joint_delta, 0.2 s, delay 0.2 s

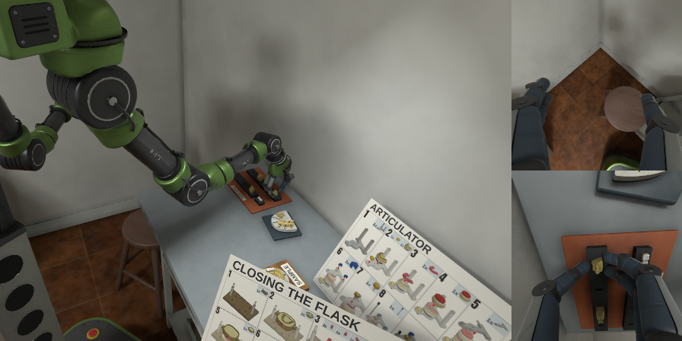R joints 12 28 68 -12 -57 -162, 685 -372 38, 0 0 -100, -88 47 0, 19, tips 0 -18 146, 12 18 146, -12 17 147. L joints 30 10 90 45 -82 58, 610 416 53, 57 20 -80, 21 -97 -9, 126, tips 0 75 145, 12 -74 147, -12 -74 147. Torso joints 699. Base. Camera -331 -768 849, 75 36 -56, 48 -87 9

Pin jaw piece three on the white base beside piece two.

R500500500500500500490t500506500i500496500m500495500 B500500500
